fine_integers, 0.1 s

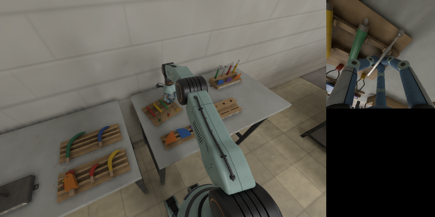R 628 -137 29, -13 -3 -99, 24 -97 0, 6, tips 0 -16 147, 7 5 145, -7 5 146. Base. Camera 43 179 720, 59 -26 -76, -40 -91 0
62812,-13743,2945,30952,3740,-2028,637,0,-1575,14658,741,547,14548,-691,512,14557,0,0,0

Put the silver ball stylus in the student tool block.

62810,-13741,3050,30953,3741,-2029,0,0,-1005,14431,464,206,14378,-376,66,14285,-8,16,-2
